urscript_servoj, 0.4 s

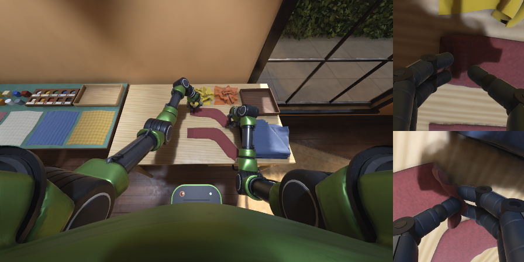R joints 7 7 100 21 -72 148, 563 -240 849, 0 0 -100, -91 -42 0, 0, tips 0 -5 140, 12 7 144, -12 7 144. L joints -12 43 44 39 -77 95, 705 17 848, 7 0 -100, 0 -100 0, 16, tips 0 19 142, 12 -14 148, -12 -15 148. Torso joints 638. Base. Head 0 62. Camera 99 -1 1625, 47 0 -88, 0 -100 0
servoj([0.1161, 0.1169, 1.7453, 0.3621, -1.2625, 2.5884]) # right
rq_move(255) # right
set_thumb([0.000, -0.005, 0.140]) # right
set_index([0.012, 0.007, 0.144]) # right
set_middle([-0.012, 0.007, 0.144]) # right
servoj([-0.2156, 0.7450, 0.7697, 0.6855, -1.3395, 1.6543]) # left
rq_move(222) # left
set_thumb([0.000, 0.019, 0.142]) # left
set_index([0.012, -0.014, 0.148]) # left
set_middle([-0.012, -0.015, 0.148]) # left
set_torso([0.638])
set_base([0.000, 0.000, 0.0000])
set_head([-0.0017, 1.0821])

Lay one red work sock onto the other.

set_thumb([0.000, 0.014, 0.129]) # right
set_index([0.012, -0.010, 0.135]) # right
set_middle([-0.012, -0.011, 0.134]) # right
servoj([-0.2196, 0.7611, 0.7401, 0.6873, -1.3341, 1.6548]) # left
rq_move(158) # left
set_thumb([0.000, 0.037, 0.144]) # left
set_index([0.012, -0.035, 0.148]) # left
set_middle([-0.012, -0.035, 0.148]) # left
set_base([0.000, 0.000, 0.0001])
